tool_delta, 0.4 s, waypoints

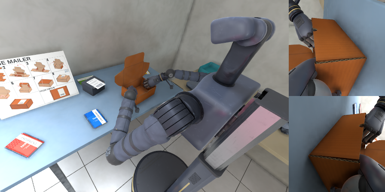R 117 671 899, -47 72 51, -70 4 -71, 7, tips 13 36 123, 21 57 124, 5 58 124, -13 57 121, -27 57 109. L -28 666 747, -52 70 49, -68 1 -74, 5, tips 9 -38 121, 21 -57 123, 4 -59 123, -13 -58 121, -28 -62 110. Base. Camera 703, 10 65 75, 99 -15 0

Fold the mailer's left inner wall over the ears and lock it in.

R508497511499497499493t503508498i500498499m500499500r500499500l500500500 L515502520500500502495t507495499i500501500m500499500r500501500l501502500 B500500500
